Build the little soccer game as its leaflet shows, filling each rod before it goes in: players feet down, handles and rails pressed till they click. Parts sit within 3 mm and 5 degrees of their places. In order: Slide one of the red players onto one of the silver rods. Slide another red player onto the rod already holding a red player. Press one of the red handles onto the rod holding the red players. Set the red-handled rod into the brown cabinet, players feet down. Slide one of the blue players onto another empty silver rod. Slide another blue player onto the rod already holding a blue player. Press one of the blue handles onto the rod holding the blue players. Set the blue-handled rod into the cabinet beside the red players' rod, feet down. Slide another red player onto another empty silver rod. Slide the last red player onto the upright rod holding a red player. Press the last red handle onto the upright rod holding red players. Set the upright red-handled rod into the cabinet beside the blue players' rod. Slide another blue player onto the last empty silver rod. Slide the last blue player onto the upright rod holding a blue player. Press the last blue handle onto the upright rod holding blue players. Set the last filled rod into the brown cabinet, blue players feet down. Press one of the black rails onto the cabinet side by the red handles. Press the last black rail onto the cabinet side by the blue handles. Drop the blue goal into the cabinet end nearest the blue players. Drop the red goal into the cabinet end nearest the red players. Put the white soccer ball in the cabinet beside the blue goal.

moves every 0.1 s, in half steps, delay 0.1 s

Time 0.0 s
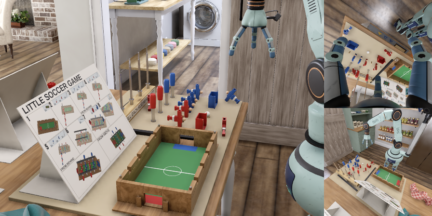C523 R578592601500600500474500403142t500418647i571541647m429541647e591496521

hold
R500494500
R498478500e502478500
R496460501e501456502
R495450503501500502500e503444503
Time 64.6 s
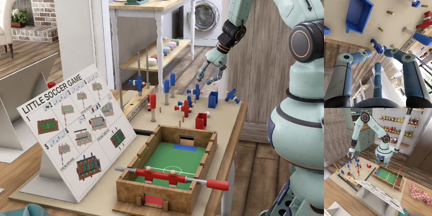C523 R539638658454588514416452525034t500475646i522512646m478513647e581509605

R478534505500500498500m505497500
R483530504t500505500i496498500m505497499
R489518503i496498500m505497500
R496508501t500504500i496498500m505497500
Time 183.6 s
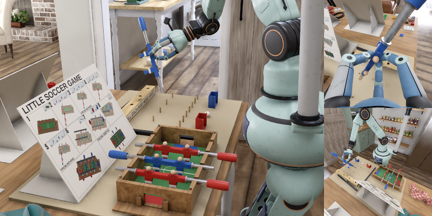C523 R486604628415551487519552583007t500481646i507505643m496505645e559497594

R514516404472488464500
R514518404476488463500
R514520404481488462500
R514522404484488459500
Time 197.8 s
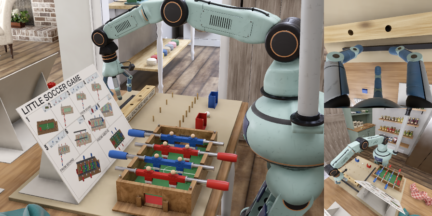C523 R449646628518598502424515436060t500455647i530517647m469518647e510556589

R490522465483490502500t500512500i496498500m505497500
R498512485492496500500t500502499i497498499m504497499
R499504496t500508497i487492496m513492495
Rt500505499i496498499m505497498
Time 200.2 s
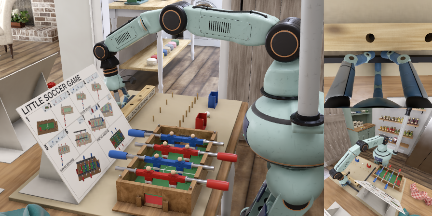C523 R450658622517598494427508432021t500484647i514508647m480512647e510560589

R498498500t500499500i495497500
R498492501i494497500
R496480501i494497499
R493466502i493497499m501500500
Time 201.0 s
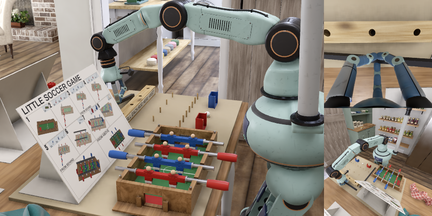C523 R448648623517598494427508432008t500491644i505501645m480509646e510558589

R496486501
Ri472486475
hold
hold
R510490501500504498500
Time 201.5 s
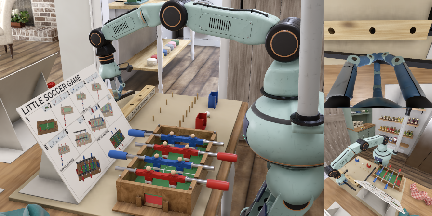C523 R447646623517598494427508432007t500492643i505501645m480509646e510557589

R522476502501508496500m532485479
R539456502503516497500
R554440499507524496500
R568426492509528496500t500518488
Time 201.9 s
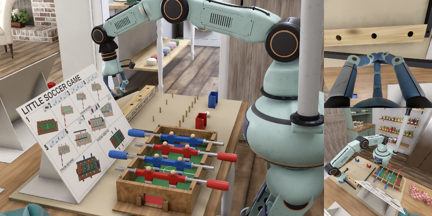C523 R452641623518598494423510437007t500492643i505501645m480509646e512548589

R574422486509528496500
R578420476511530497500
R579424466511528499500
R578426452510526501500
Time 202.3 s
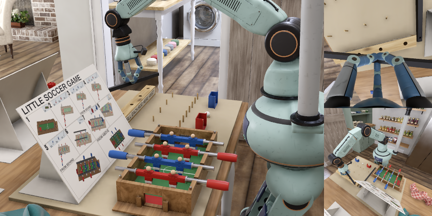C523 R467625621519598497412516456007t500492643i505501645m480509646e522522584

R580430438510524502500i473486475
R574442426510520502500m532485478
R571448417512518503500
R567458406509514504500
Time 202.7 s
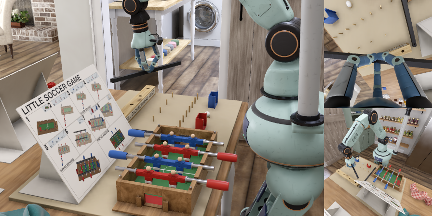C523 R484610608516599502405516473007t500492643i505501645m480509646e538499573

R562468400506510508500
R556478394506508508500
R550488391506504508500i473486476
R547496388504500509500
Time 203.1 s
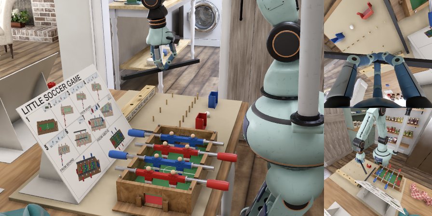C523 R497603587510599508402511483007t500492643i505501645m480509646e554486559

R544502385499498510500
R539510388498494510500
R537516388498492510500
R535520387496490509500
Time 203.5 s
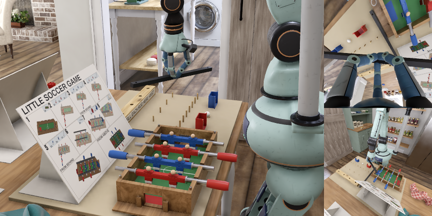C523 R507604563502599511402504481007t500492643i505501645m480509646e567480550

R532526389494488507500m532484478
R528532388493484502500
R526536389494478499500
R526542389496472493500
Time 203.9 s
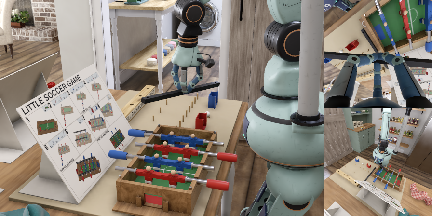C523 R514609539496600508404499473007t500492643i505501645m480509646e570479545

R526548391497466487500
R525554395500464485500
R524558397502464486500
R527562404503466486500
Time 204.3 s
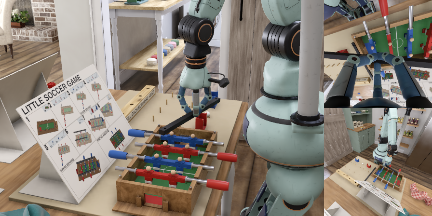C523 R520619516502600508413506451007t500492643i505501645m480509646e559483535

R526562412503468486500
R519550433502478490500
R510532459501488494500
R505516481499494498500
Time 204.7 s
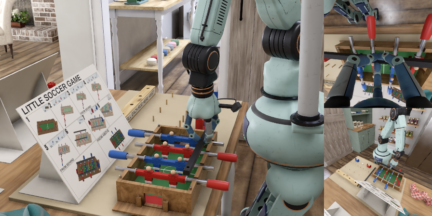C523 R526632497509599514427516434007t500492643i505501645m480509646e548493516

hold
hold
hold
R499514496500502500500
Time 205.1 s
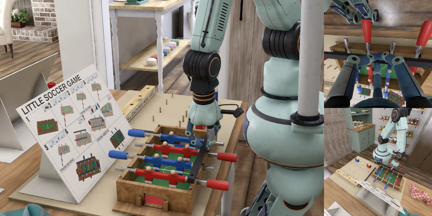C523 R527634495509599513428516432007t500492643i505501645m480509646e548494515

R500526494501504502500
R500520494
hold
R500500500
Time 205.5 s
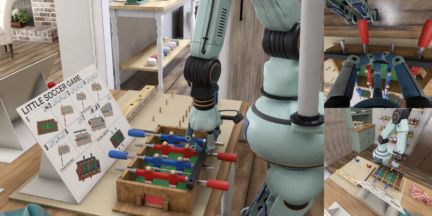C523 R527638494508599514427516434007t500492643i505501645m480509646e545496513

hold
hold
hold
R500502500
R500506500
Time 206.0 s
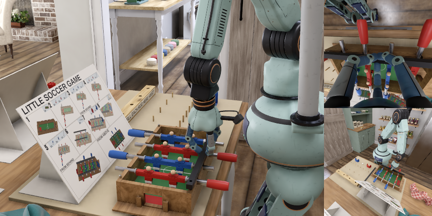C523 R527638494508599514427515434007t500492643i505501645m480509646e545496513

R500508500
R500508500
R500508500i473486477
R500508500
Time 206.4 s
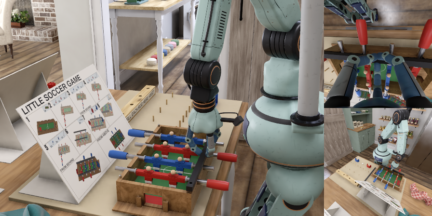C523 R527639494508599514427515434007t500492643i505501645m480509646e544498512

hold
hold
hold
R500506500t500521485i470485472m535482474
R500514500i470484471m536482473
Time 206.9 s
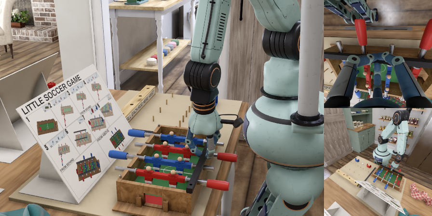C523 R527640494508599514427515434007t500492643i505501645m480509646e544498511

R500518500
R500524500i469484470
R500528500t500522485m535483475
R500528500i469485471
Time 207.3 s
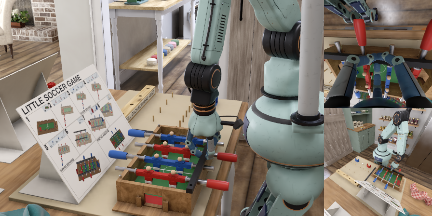C523 R527641494508599514427515434007t500491643i505499644m480508645e543499510

hold
hold
R500516502
R501504502m535484477
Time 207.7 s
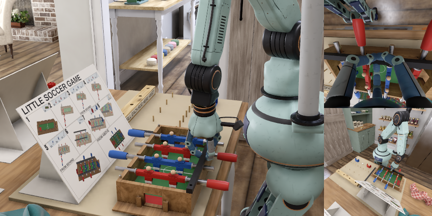C523 R527642494507599514427515434007t500491643i505499644m480507644e543499510

R501496502
R500490502
Rm535483475
R500492500i469485470
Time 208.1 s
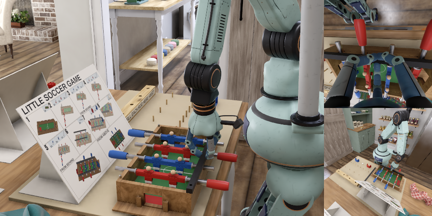C523 R527641494508599514427515434007t500492643i505500645m480509645e543498511

hold
R500494500
hold
R500496500
R500498500t500517490i475488479m528485483
Rt500506497i491495494m510495496
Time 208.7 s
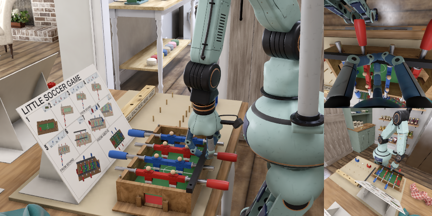C523 R527641494508599514427515434007t500492643i505500645m480509645e543498511

Rt500499500i501501500m499500500
Rt500497500i502502500m498502500
Rt500496500i503503500m496502500
Rt500485501i517512500m490507500
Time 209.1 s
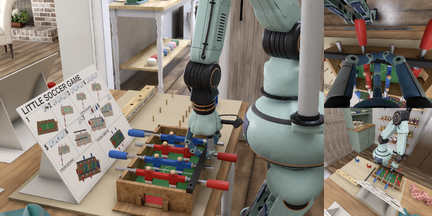C523 R527640494508599514427515434013t500489644i508501646m478510646e544498511

Rt500482502i520515500
Rt500487502m497504500
Ri506505501m503500501
Ri500500501m506498501
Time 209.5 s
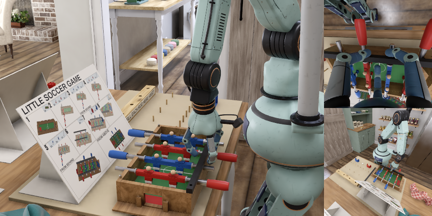C523 R527640494508599514427515434045t500472646i526515646m471516646e544498511

Rm505498500
hold
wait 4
R500498500
R500488500
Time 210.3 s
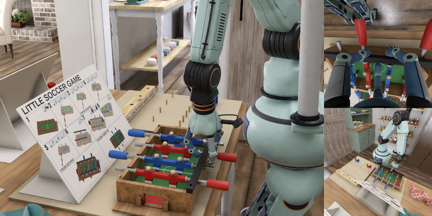C523 R527640494508599514427515434040t500472646i524514646m476514646e544498511

R500474500
R500452500
R500440500
R500446500
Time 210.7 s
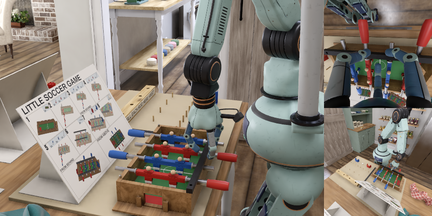C523 R527633494508599514427515434040t500472646i524514646m476514646e550492516

R500460500
R500480500
hold
hold
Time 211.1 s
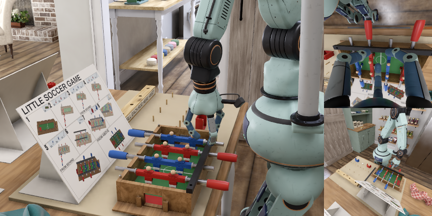C523 R527625494508599513427515434040t500472646i524514646m476514646e553490519

R500500500
B499500500
B492503500
B479509501
B465515501
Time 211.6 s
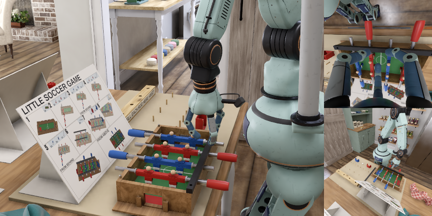C523 R527625494509599514427515434040t500472646i524514646m476514646e554490518

B454519502
B449521502
B450521502
B455519501
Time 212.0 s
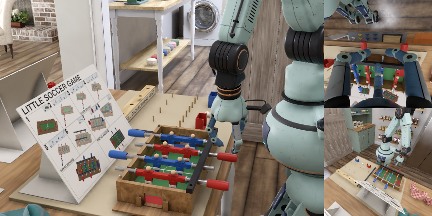C523 R544626481508599514427515433040t500472646i524514646m476514646e569490506

B465515501
B477509501
hold
hold
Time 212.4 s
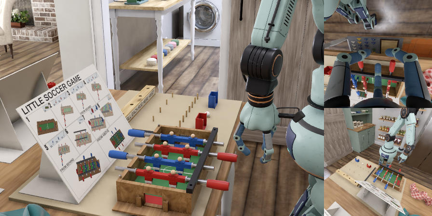C523 R558625470508599514427515433040t500472646i524514646m476514646e583490495

hold
hold
hold
hold
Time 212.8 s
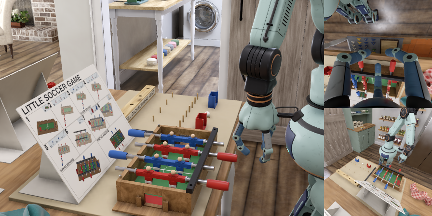C523 R557625471508599514427515433040t500472646i524514646m476514646e583489496

hold
hold
hold
hold
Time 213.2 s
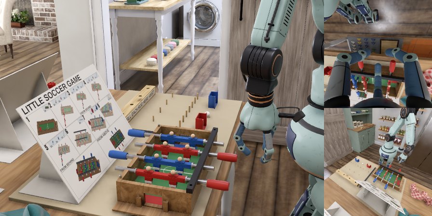C523 R557625470508599514427515433040t500472646i524514646m476514646e583490496

R494502509500498498500t500498500i501501500m498501500
R484506523499494496500
R471510540498488493500
R459514556498484491500
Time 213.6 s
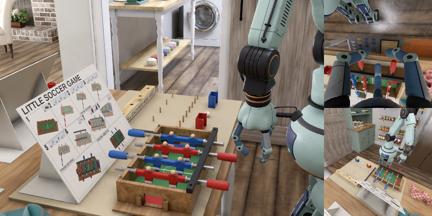C523 R555626474510599514430517431043t500470646i525515647m474515646e581490497

R451514564496482491500
R448512567494480492500
R447510569493478496500
R445510569493478496500
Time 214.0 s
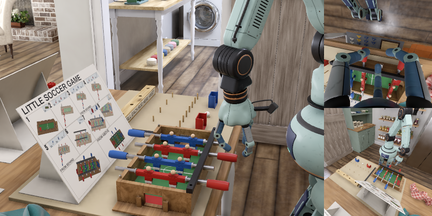C523 R546629486514598512440518422044t500470646i525515647m474515646e575492502

R444506568492478498500
R443506570492476500500
R446504567491474502500
R446504567493474502500
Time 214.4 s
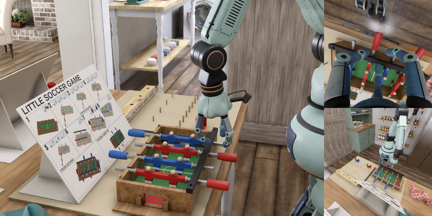C523 R532631503515599507457513411044t500470646i525515647m474515646e567496513

R444502566493472504500
R442502568493470504500
R444502568495470505500
R444504566494470507500
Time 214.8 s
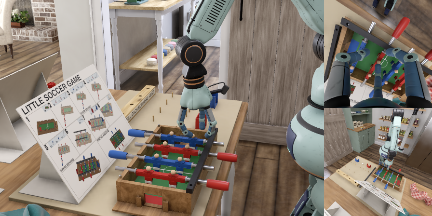C523 R519631517511599504477506403044t500470646i525515647m474515646e562499521

R446504567496468507500
R445504569496466507500
R446506567496466507500
R445508569498464510500
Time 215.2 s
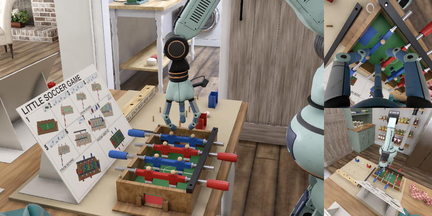C523 R509632530507600502498502400044t500470646i525515647m474515646e559502527

R449510572500462508500
R451512572500464508500
R453518571500464508500
R459524572500462506500
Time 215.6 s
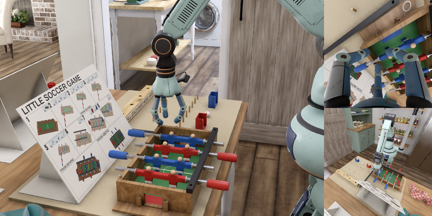C523 R496634547501600501528501404044t500470646i525515647m474515646e554509537

R467534572501462504500
R476542570500462502500
R489550561500462500500
R499552551499466498500
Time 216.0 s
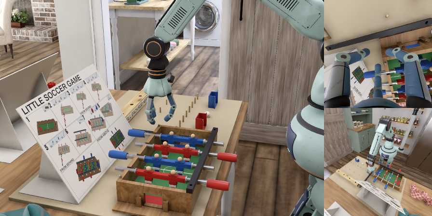C523 R490642563499600500554501416044t500470646i525515647m474515646e548519546

R506540534499474498500
R507526520500482500500
R504512507500492500500
hold
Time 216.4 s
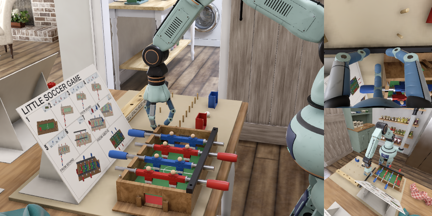C523 R490650569500600499567499426044t500470646i525515647m474515646e546523550

hold
R500500500
R500502500
R498510501502500500500
R498518501t500504500i496497500m504498500
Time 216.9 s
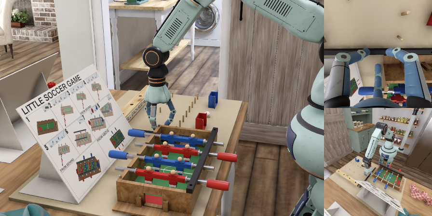C523 R491651570500600499568499427044t500470646i525515647m474515646e546524550

R498528501502500499500
R498536501t500504500i496497500m504498500
R498532501t500504500i496498500m504498500
R500520502t500504500i496498500m504498500
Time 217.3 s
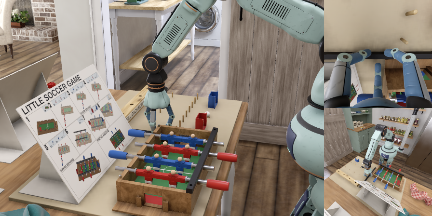C523 R490657570501600501568500427035t500474646i522512647m478513646e543530551

Rt500504500i496498500m504498500
R501502502t500504500i496498500m504497500
R501500504t500504500i496498500m504497500
R501500504t500504500i496498500m500499500
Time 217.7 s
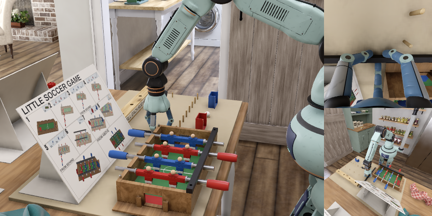C523 R490659570501600501568500427025t500479646i517510647m482511647e543530551

Rt500504500i495497500m499500500
Rt500504501i495497500
Rt500505500i495497499
Rt500500499i494497499
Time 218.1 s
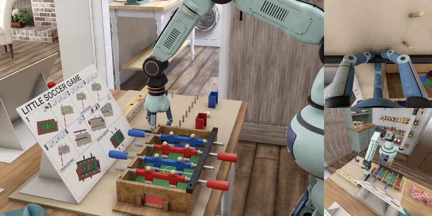C523 R490659571501600501568500427021t500483647i514508647m481511647e543530551

Rt500499499i494497499
R500494500t500498500
R500486500i494497499
R500474500i493497499
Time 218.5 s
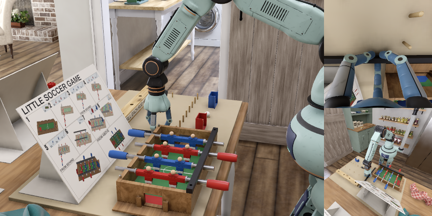C523 R490659571501600501568500427019t500483646i511505648m479511647e543530551

R500462500i497499499m503500499
R500458500t500510495i486493491m515493493
R500460500t500520489i475487480m527486484
R500470500t500524485i469484472m534482476
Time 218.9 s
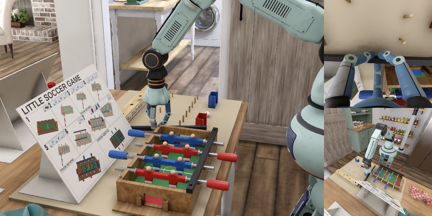C523 R490650571501600501568500427012t500487644i508501646m480509647e546523550

R500480500t500518489i470487475
Rm534484476
Ri471488476
hold
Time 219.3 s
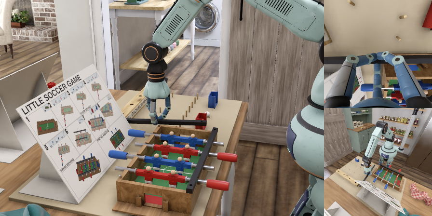C523 R490647571501600501568500427008t500491643i506500645m481508646e547522550

Ri471489476
R500498500
R500490498501506502500
R499482496501514502500
R499468487501526502500
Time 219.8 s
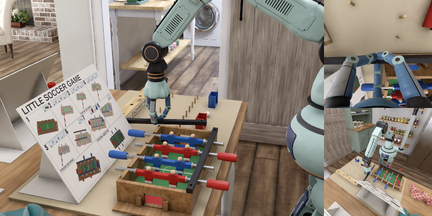C523 R490646571500600501567501426008t500491643i506500645m481509646e548521549

R500458477501538502500
R499456465501542502500i470490476m534484476
R499462454501542502500
R499468448502542500500
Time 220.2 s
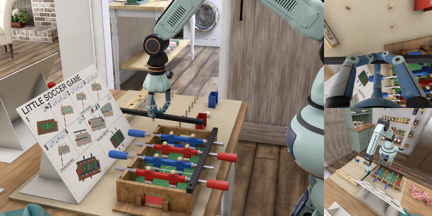C523 R490638566498600502546503411008t500491643i506500645m481509646e551515546

R498472444500542500500
R496478441500542500500
R496484441500540500500t500515491i469491476m535484475
R495488439500540502500
